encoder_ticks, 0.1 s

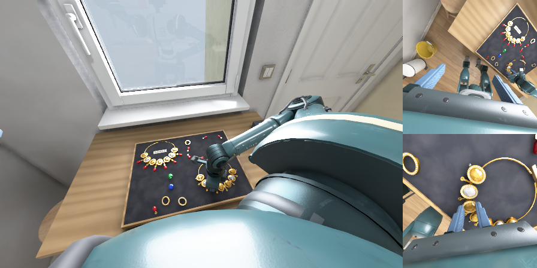R joints 54 69 -97 131 -129 70 33, 265 -258 843, 1 0 -100, 60 -80 1, 27. L joints 136 37 -104 100 -52 98 -119, 390 150 1275, 0 0 -100, 0 -100 0, 110. Torso joints 471. Base. Head -39 44. Camera 94 -53 1402, 56 -46 -69, -63 -77 0
2658,2834,948,3538,583,2842,2425,27,3594,2473,864,3191,1454,3167,699,110,471,0,0,2048,1600,2548

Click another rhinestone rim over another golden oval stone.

2660,2835,951,3541,585,2845,2426,27,3594,2472,864,3189,1454,3167,698,110,471,0,0,2048,1601,2548
